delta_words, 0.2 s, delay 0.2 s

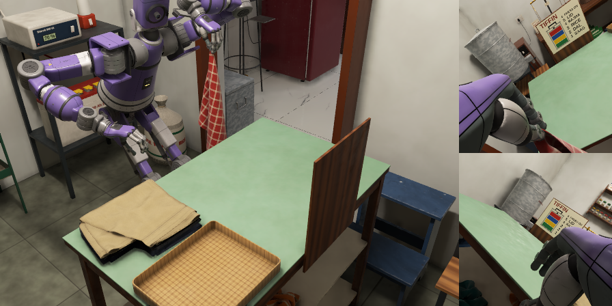R -356 884 1407, 48 87 -14, 83 -50 -23, 44, tips 14 17 124, 21 76 125, 4 76 125, -13 77 121. L -81 617 1739, 12 99 -8, -79 14 59, 0, tips 15 -44 125, 22 -53 126, 6 -49 126, -12 -47 122. Base. Camera 1766, -1 54 84, 100 2 0

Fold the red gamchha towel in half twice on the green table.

R open 1t500500500m500501500r500500500 L right 0t505465481i496523489m499512493r500500500
